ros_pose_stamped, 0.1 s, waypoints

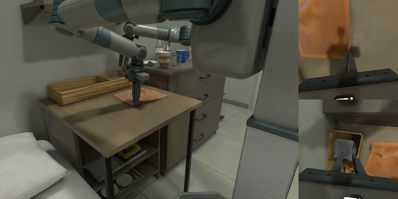R 819 -167 911, 38 0 -93, -93 0 -38, 34. L 516 -10 786, 9 0 -100, -100 -1 -9, 4. Base. Camera -176 597 1160, 65 -67 -37, -72 -70 -1
right_pose: {position: {x: 0.8195, y: -0.1673, z: 0.9106}, orientation: {x: -0.695, y: 0.693, z: -0.137, w: 0.134}}
right_gripper: {position: 0.0340}
left_pose: {position: {x: 0.5156, y: -0.0100, z: 0.7863}, orientation: {x: -0.709, y: 0.704, z: -0.033, w: 0.032}}
left_gripper: {position: 0.0045}
base: {forward: 0.0000, left: 0.0000, turn_left: 0.000}

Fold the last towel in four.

right_pose: {position: {x: 0.8196, y: -0.1670, z: 0.9104}, orientation: {x: -0.695, y: 0.693, z: -0.138, w: 0.137}}
left_pose: {position: {x: 0.5019, y: 0.0116, z: 0.7864}, orientation: {x: -0.708, y: 0.705, z: -0.030, w: 0.031}}
left_gripper: {position: 0.0050}
base: {forward: 0.0000, left: -0.0002, turn_left: 0.000}
